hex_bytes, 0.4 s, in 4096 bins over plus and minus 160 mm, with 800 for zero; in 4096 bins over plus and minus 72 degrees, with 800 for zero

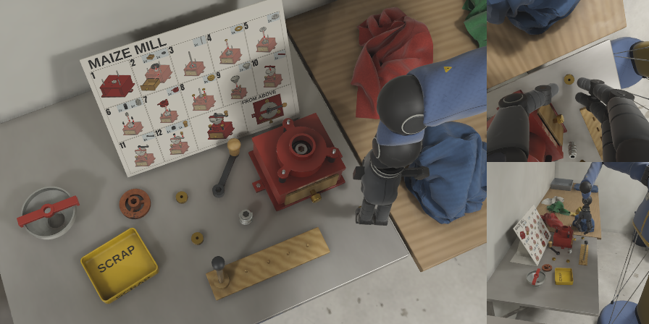R 244 1135 403, 0 100 -1, -5 -1 -100, 31, tips 0 -28 176, 15 26 178, -15 25 178. Base. Camera 1213, -1 92 40, 100 1 0

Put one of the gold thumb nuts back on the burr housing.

81280E9B3800800800CB3800800800800800800800800800800800800
